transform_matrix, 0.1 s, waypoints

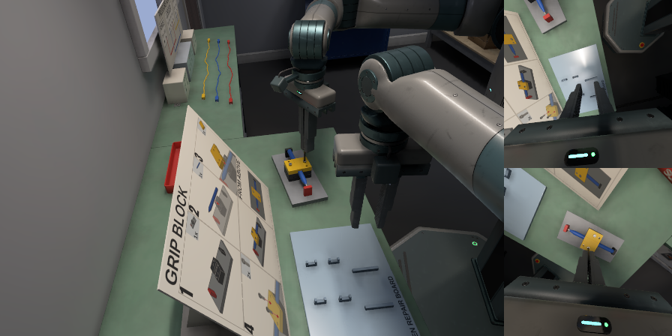R 553 100 100, 0 0 -100, 67 -74 0, 3. L 427 362 142, 0 0 -100, -99 -15 0, 30. Base. Camera 498 778 597, 22 -74 -64, -97 -21 -9
right matrix: 0.742 0.670 0.002 0.553 0.670 -0.742 -0.001 0.100 0.000 0.002 -1.000 0.100; gripper: 0.003
left matrix: 0.148 -0.989 0.005 0.427 -0.989 -0.148 -0.001 0.362 0.002 -0.005 -1.000 0.142; gripper: 0.030
base: 0.000 0.000 0.000

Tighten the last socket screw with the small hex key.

right matrix: 0.933 0.360 0.000 0.552 0.360 -0.933 -0.003 0.102 -0.001 0.003 -1.000 0.100; gripper: 0.000
left matrix: 0.148 -0.989 0.005 0.428 -0.989 -0.148 -0.001 0.362 0.002 -0.005 -1.000 0.141
